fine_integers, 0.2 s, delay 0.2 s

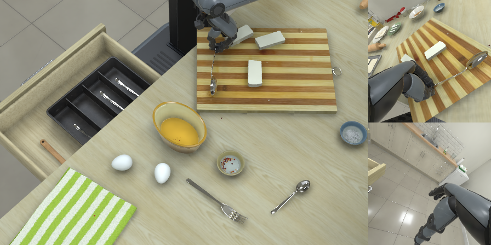R 529 -290 327, 0 0 -100, 98 -21 0, 96, tips 17 -13 122, 29 106 123, 6 107 125, -18 107 121. L 228 371 175, 22 -19 -96, 62 -73 28, 0, tips 16 -39 123, 24 -52 124, 6 -52 124, -14 -43 56. Camera 1085 1025 1576, -37 -34 -86, -67 74 0
52933,-29008,32741,-24396,-19741,-59,9600,1686,-1271,12193,2906,10597,12349,560,10701,12461,-1797,10680,12108,22794,37148,17521,27000,10049,2058,0,1624,-3948,12325,2393,-5205,12428,560,-5244,12357,-1358,-4302,5628

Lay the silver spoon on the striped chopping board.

52982,-28989,32691,-24401,-19733,-51,9600,1682,-1267,12195,2905,10593,12351,560,10697,12462,-1797,10676,12109,22702,37168,16258,27058,9991,2090,0,2012,-6033,11515,2295,-3722,11734,560,-4536,12003,-1347,-4306,5621
